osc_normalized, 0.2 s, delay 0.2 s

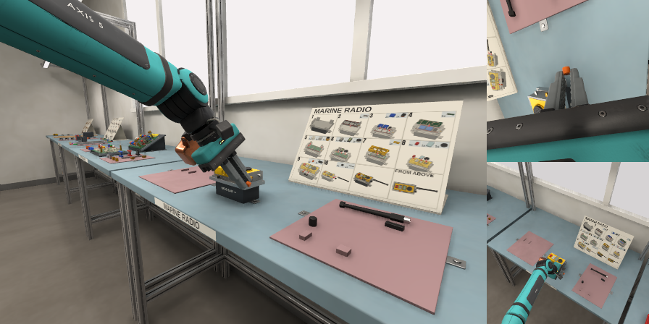R 599 124 80, 52 -22 -82, -85 -12 -51, 10. Camera 277 -254 216, 64 75 -18, 76 -65 -1

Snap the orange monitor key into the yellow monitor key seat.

[-0.005, 0.147, -0.002, -0.214, -0.017, 0.416, 1.00]
